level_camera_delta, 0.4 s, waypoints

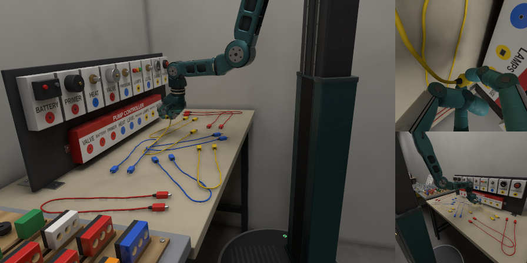R -151 307 1208, -42 71 57, -42 -71 57, 23, tips 0 27 114, 14 8 151, -14 8 151. Base. Camera 372, -1 30 95, 100 5 0

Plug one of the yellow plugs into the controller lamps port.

R497497507500443500485t500500499i482489488m518489488 B500500500
